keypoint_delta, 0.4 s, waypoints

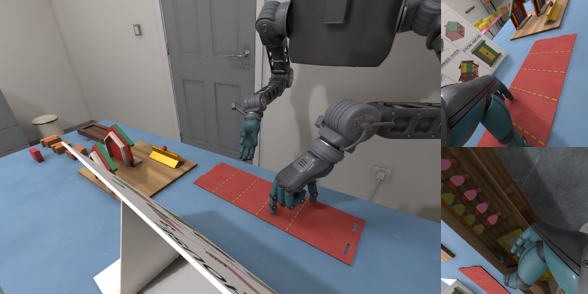R 55 397 692, -28 -1 -96, -1 100 -1, 43, tips 15 18 124, 21 76 125, 4 76 125, -12 76 122. L 149 377 393, 8 100 2, 97 -8 23, 59, tips 15 5 124, 15 -96 126, 6 -44 75, -10 -40 66. Base. Camera 397, -3 48 87, 100 5 0

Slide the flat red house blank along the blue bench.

R500500501501495500500504500t500500500i500501500m500500500r500500500 L529507549512495503504502500t500499500i500497499m500500500r500500500 B500500500
